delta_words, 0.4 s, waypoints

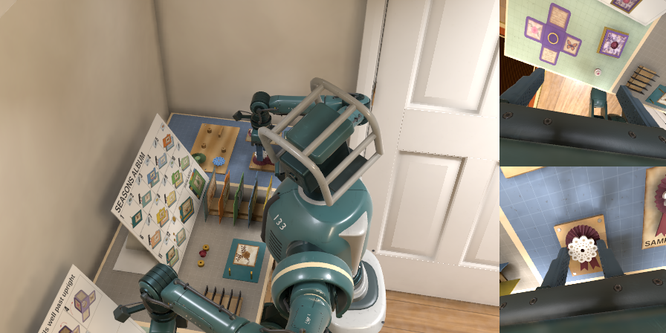R 17 1411 1565, 0 100 -1, 19 1 98, 42. L -189 1178 704, 0 100 0, 3 0 100, 110. Base. Camera 1461, -1 69 73, 100 2 0

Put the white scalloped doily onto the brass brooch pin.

R down 10 away 1 tipaway 0 close 3 B500500500
